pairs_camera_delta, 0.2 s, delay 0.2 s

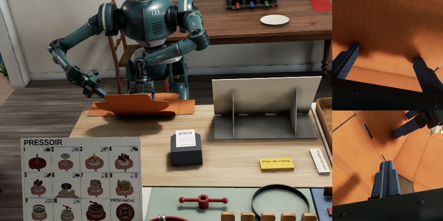R -289 -62 1981, 81 59 -3, 43 -63 -65, 0. L -112 -20 1968, 5 98 20, 99 -2 -14, 90. Base. Camera 1021, -9 -85 -52

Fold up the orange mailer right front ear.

R: position x=+33 y=-52 z=+100 rotation rx=-2.4 ry=+1.5 rz=-5.5 | L: position x=+3 y=+9 z=+5 rotation rx=+6.2 ry=-0.2 rz=-0.8 | base forward=+0 left=+0 turn_left=+0.0
